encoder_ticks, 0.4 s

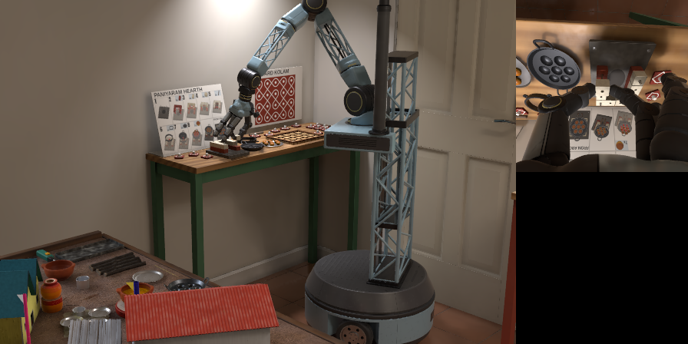R joints 25 32 53 124 -62 40 7, 621 148 92, 26 -8 -96, 42 91 3, 21, tips 0 -22 176, 30 105 171, 0 22 178, -30 106 171. Torso joints 474. Base. Camera -699 3164 770, 36 -90 -25, -93 -37 0
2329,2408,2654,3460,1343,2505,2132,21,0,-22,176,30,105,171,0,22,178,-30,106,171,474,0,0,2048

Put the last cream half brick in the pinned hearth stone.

2325,2414,2648,3459,1340,2501,2136,6,0,-18,175,30,106,171,0,16,176,-30,106,171,474,0,0,2048
